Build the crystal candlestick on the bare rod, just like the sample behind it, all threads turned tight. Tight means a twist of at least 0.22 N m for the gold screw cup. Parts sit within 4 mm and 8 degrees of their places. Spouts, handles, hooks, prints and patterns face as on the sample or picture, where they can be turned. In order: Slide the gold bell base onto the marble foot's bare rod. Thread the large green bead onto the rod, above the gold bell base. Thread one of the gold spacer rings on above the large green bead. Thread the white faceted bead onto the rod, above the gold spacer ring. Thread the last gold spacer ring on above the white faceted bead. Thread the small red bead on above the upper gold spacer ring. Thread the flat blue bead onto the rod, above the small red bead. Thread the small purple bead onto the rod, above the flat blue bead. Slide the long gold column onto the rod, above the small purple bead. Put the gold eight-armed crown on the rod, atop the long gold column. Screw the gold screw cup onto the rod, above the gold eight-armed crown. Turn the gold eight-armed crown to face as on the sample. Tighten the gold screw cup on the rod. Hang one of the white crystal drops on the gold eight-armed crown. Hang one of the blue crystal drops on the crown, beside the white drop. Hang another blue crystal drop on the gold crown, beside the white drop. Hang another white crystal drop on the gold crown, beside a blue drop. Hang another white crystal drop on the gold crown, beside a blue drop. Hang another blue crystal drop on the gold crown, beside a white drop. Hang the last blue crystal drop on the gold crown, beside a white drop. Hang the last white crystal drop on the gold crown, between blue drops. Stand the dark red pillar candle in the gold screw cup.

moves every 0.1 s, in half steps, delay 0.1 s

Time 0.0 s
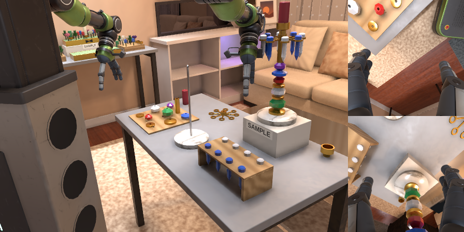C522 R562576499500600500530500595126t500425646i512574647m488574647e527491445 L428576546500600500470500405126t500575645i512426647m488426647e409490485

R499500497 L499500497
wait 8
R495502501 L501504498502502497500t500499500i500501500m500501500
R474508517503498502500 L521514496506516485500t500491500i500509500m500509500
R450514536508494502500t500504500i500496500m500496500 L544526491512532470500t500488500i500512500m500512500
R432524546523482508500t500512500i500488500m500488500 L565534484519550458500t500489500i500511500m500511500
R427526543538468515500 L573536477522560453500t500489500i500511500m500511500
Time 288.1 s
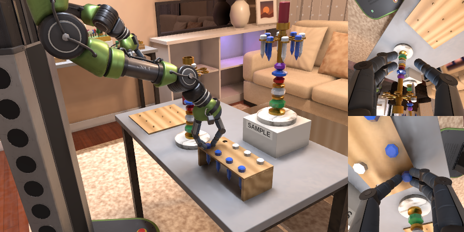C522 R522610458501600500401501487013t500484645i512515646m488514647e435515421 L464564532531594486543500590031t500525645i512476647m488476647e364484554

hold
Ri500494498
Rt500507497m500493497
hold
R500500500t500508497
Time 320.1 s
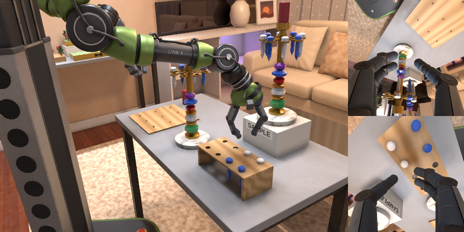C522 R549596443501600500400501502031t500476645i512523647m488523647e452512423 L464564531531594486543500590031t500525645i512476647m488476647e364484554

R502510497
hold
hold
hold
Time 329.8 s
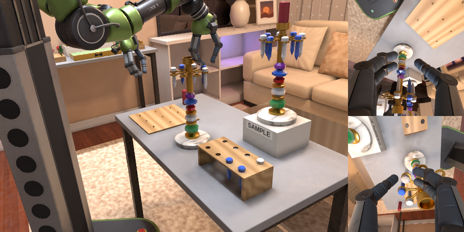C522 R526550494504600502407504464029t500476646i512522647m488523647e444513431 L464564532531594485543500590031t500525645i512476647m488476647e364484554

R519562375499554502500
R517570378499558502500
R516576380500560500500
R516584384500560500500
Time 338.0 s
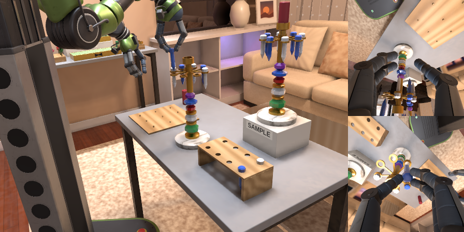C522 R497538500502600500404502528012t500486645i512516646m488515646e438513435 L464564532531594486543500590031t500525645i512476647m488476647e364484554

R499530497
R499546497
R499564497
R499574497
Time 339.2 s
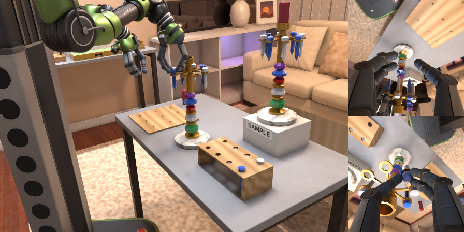C522 R497556500501600501404501528014t500484646i512516647m488516646e436514431 L464564532531594486543500590031t500525645i512476647m488476647e364484554

Rt500496500i500504500m500505500
Rt500494500i500505500m500505500
Ri500502500m500503500
hold
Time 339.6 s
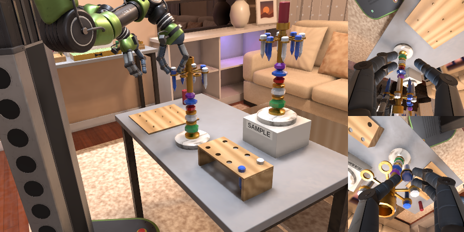C522 R497556500501600501404501528023t500480646i512521647m488520646e436514431 L464564532531594486543500590031t500525645i512476647m488476647e364484554

hold
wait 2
R499472497
R503446490t500498500i500502500m500502500
R517444462500504500500
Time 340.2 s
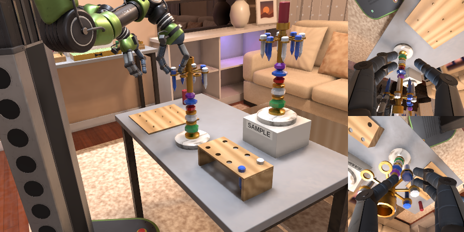C522 R497556500501600501404501528027t500477646i512522647m488521646e436514431 L464564532531594486543500590031t500525645i512476647m488476647e364484554

R535466428500508500500
R548498396500512500500
R558524379500514500500
R561540374500516500500
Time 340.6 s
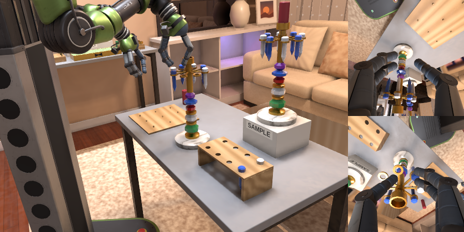C522 R502549492501600501405501531031t500475646i512524647m488523646e435514428 L464564532531594485543500590031t500525645i512476647m488476647e364484554

R562550372498518499500
R561556374498518499500
R562562376498520499500
R561568381498520499500
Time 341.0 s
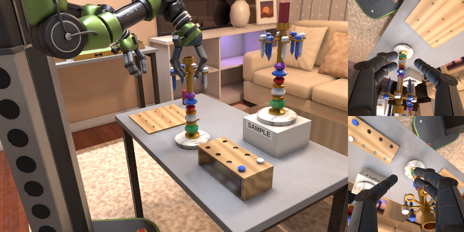C522 R511556472501600501408500540031t500475646i512524647m488523646e432515421 L464564531531594486543500590031t500525645i512476647m488476647e364484554

R564572384498520499500
R562578388498520499500
R563584391498520499500
R563588393498520499500
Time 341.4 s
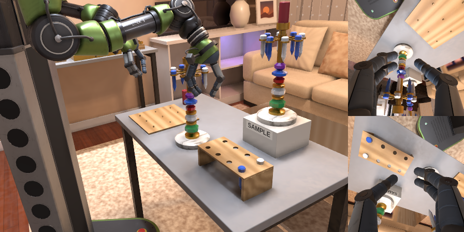C522 R521566454500600501413500549031t500475646i512524647m488523646e431515419 L464564532531594486543500590031t500525645i512476647m488476647e364484554

R564592396498520499500
R563594398498518496500
R561594401498518496500
R557592408499516497500
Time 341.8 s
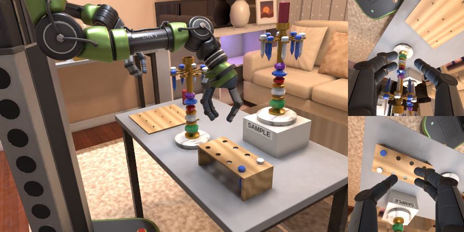C522 R531580437500600500419500558031t500475646i512524647m488523646e436515420 L464564532531594486543500590031t500525645i512476647m488476647e364484554

R549586418498512499500
R539576437498508499500
R528560456
R514540476
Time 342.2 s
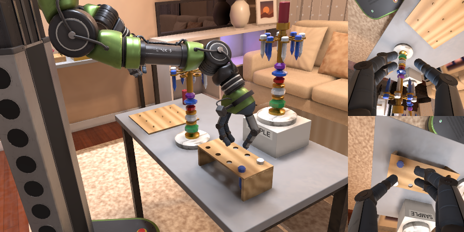C522 R539594424501600499423501564031t500475646i512524647m488523646e444514420 L464564531531594486543500590031t500525645i512476647m488476647e364484554

hold
R502510497
hold
hold
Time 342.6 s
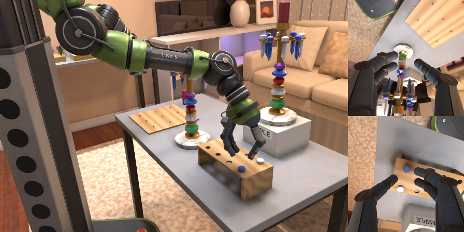C522 R541598421501600499424501565031t500475646i512524647m488523646e448513420 L464564531531594486543500590031t500525645i512476647m488476647e364484554

hold
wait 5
R499518502
R499534502
R500548500
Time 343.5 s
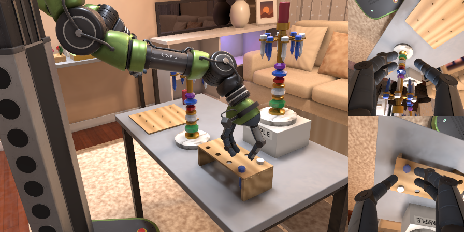C522 R541599421501600499424502565031t500475646i512524647m488523646e448513420 L464564531531594486543500590031t500525645i512476647m488476647e364484554

R498550499
R500546500
R498536499
R498528499
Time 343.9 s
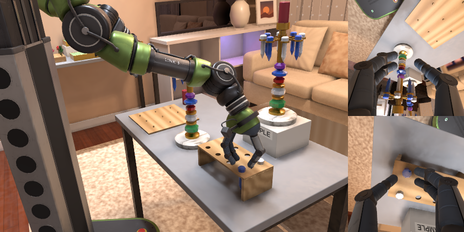C522 R541606421501600499424502565031t500475646i512524647m488523646e452512421 L464564531531594486543500590031t500525645i512476647m488476647e364484554

R498520499
R500514500
hold
hold
